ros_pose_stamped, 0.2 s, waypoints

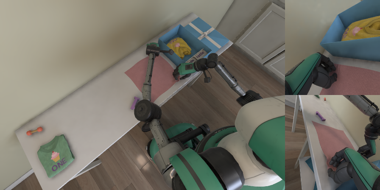R 480 -92 13, 2 5 -100, 51 86 5, 12, tips 16 37 122, 21 63 124, 4 65 124, -12 64 122, -28 65 109. L 710 -25 13, 5 -5 -100, -86 50 -6, 10, tips 16 -38 121, 21 -61 124, 4 -65 124, -12 -62 122, -27 -64 109. Base. Camera 236 293 759, 30 -15 -94, -42 -91 1
right_pose: {position: {x: 0.4801, y: -0.0915, z: 0.0131}, orientation: {x: 0.265, y: 0.964, z: 0.025, w: 0.005}}
right_gripper: {position: 0.0116}
right_thumb: {thumb_x: 0.0161, thumb_y: 0.0374, thumb_z: 0.1215}
right_index: {index_x: 0.0208, index_y: 0.0630, index_z: 0.1241}
right_middle: {middle_x: 0.0042, middle_y: 0.0651, middle_z: 0.1243}
right_ring: {ring_x: -0.0121, ring_y: 0.0636, ring_z: 0.1218}
right_little: {little_x: -0.0277, little_y: 0.0654, little_z: 0.1092}
left_pose: {position: {x: 0.7098, y: -0.0247, z: 0.0129}, orientation: {x: -0.498, y: 0.866, z: -0.031, w: 0.009}}
left_gripper: {position: 0.0096}
left_thumb: {thumb_x: 0.0161, thumb_y: -0.0379, thumb_z: 0.1214}
left_index: {index_x: 0.0208, index_y: -0.0605, index_z: 0.1239}
left_middle: {middle_x: 0.0040, middle_y: -0.0646, middle_z: 0.1241}
left_ring: {ring_x: -0.0124, ring_y: -0.0616, ring_z: 0.1218}
left_little: {little_x: -0.0274, little_y: -0.0635, little_z: 0.1092}
base: {forward: 0.0000, left: 0.0000, turn_left: 0.000}

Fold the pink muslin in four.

right_pose: {position: {x: 0.4817, y: -0.0899, z: 0.0107}, orientation: {x: 0.265, y: 0.964, z: 0.029, w: 0.007}}
right_gripper: {position: 0.0067}
right_thumb: {thumb_x: 0.0160, thumb_y: 0.0399, thumb_z: 0.1217}
right_index: {index_x: 0.0208, index_y: 0.0600, index_z: 0.1241}
right_middle: {middle_x: 0.0042, middle_y: 0.0634, middle_z: 0.1242}
right_ring: {ring_x: -0.0121, ring_y: 0.0616, ring_z: 0.1218}
right_little: {little_x: -0.0277, little_y: 0.0634, little_z: 0.1092}
left_pose: {position: {x: 0.7086, y: -0.0236, z: 0.0085}, orientation: {x: -0.498, y: 0.866, z: -0.035, w: 0.011}}
left_gripper: {position: 0.0044}
left_thumb: {thumb_x: 0.0160, thumb_y: -0.0402, thumb_z: 0.1208}
left_index: {index_x: 0.0207, index_y: -0.0575, index_z: 0.1239}
left_middle: {middle_x: 0.0040, middle_y: -0.0620, middle_z: 0.1242}
left_ring: {ring_x: -0.0124, ring_y: -0.0607, ring_z: 0.1219}
left_little: {little_x: -0.0275, little_y: -0.0620, little_z: 0.1092}
base: {forward: -0.0001, left: 0.0001, turn_left: 0.000}
